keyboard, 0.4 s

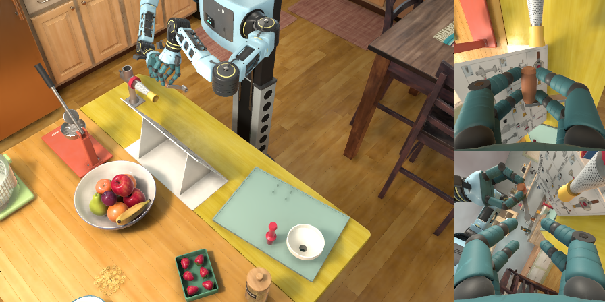R -269 1183 1414, 45 -16 -88, -30 90 -32, 30, tips 19 -23 131, 19 23 131, -19 24 131, -19 -23 131. L -237 1116 1272, -31 90 -31, 69 44 57, 15, tips 19 15 129, 19 -16 130, -19 -16 130, -19 15 130. Base. Camera 1360, 1 77 63, 100 -1 0

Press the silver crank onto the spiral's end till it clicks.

R> d27 r2 s35 k9 e2 j7 L> a29 f6 w43 k2 q3 j4 x15
